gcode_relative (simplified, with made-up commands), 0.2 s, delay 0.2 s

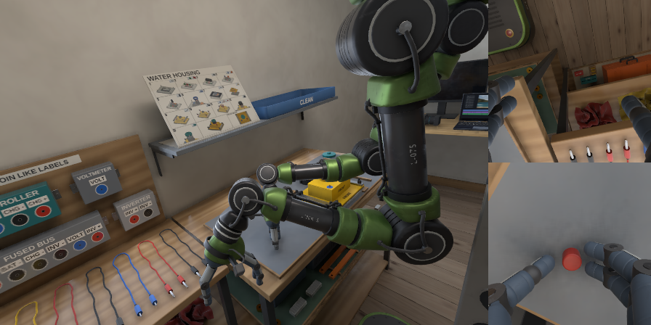R 408 196 31, 4 -4 -100, 70 -71 5, 30, tips 0 -24 146, 12 23 146, -12 23 147. L 298 458 124, -1 1 -100, 33 94 1, 109, tips 0 64 146, 12 -63 147, -12 -63 147. Base. Camera -73 655 586, 74 -58 -35, -65 -74 -16

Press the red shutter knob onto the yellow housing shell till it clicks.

T1 G91 G1 X0.0 Y0.0 Z0.0 A0.0 B0.0 C0.0 S15.2
T1 M100 (thumb) 0.0 3.3 0.0
T1 M100 (index) 0.0 -3.1 0.0
T1 M100 (middle) 0.0 -3.0 0.1
T2 G91 G1 X0.0 Y0.0 Z0.0 A0.0 B0.0 C0.0 S109.7
